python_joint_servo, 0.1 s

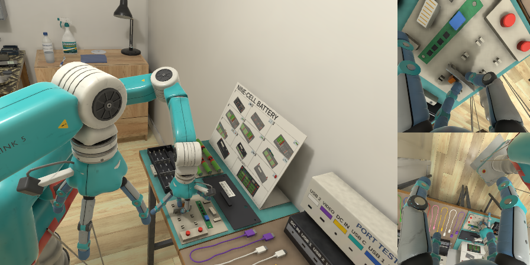R joints 151 75 -105 106 138 -99 -33, 345 -238 329, 0 0 -100, 0 100 0, 126, tips 0 -73 123, 72 0 123, 0 72 123, -72 0 123. L joints 108 38 -97 95 -73 70 10, 464 75 24, 0 0 -100, 45 -89 0, 12, tips 0 13 123, 96 0 109, 0 -13 123, -93 0 111. Torso joints 305. Base. Camera 484 -544 699, 1 85 -53, 99 6 11
right.servo_j([2.635, 1.310, -1.825, 1.842, 2.416, -1.736, -0.584])
right.gripper.move(0.126)
right.move_thumb(0.000, -0.073, 0.123)
right.move_index(0.072, 0.000, 0.123)
right.move_middle(0.000, 0.072, 0.123)
right.move_ring(-0.072, 0.000, 0.123)
left.servo_j([1.887, 0.667, -1.694, 1.657, -1.280, 1.225, 0.179])
left.gripper.move(0.012)
left.move_thumb(0.000, 0.013, 0.123)
left.move_index(0.096, 0.000, 0.109)
left.move_middle(0.000, -0.013, 0.123)
left.move_ring(-0.093, 0.000, 0.111)
torso.move(0.305)
base.move(0.000, 0.000, 0.000)

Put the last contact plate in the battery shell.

left.gripper.move(0.003)
left.move_thumb(0.000, 0.007, 0.123)
left.move_index(0.097, 0.000, 0.109)
left.move_middle(0.000, -0.009, 0.123)
left.move_ring(-0.096, 0.000, 0.108)
